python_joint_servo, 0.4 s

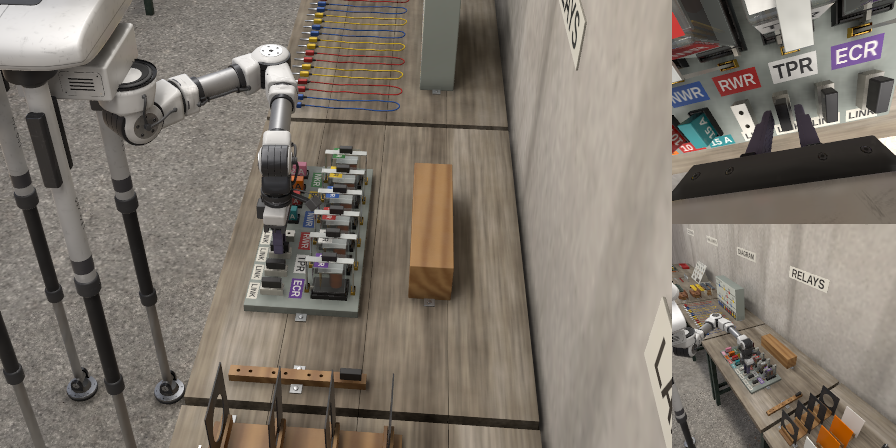R joints -47 91 94 133 92 86 94, 572 -118 57, -1 -1 -100, 0 -100 1, 30. Torso joints 670. Base. Camera 854 -1577 1312, -8 77 -63, 100 10 -1
arm.servo_j([-0.822, 1.582, 1.638, 2.315, 1.598, 1.504, 1.648])
arm.gripper.move(0.030)
torso.move(0.670)
base.move(0.000, 0.000, 0.000)

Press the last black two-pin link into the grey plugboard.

arm.servo_j([-0.745, 1.625, 1.550, 2.253, 1.506, 1.543, 1.635])
arm.gripper.move(0.034)
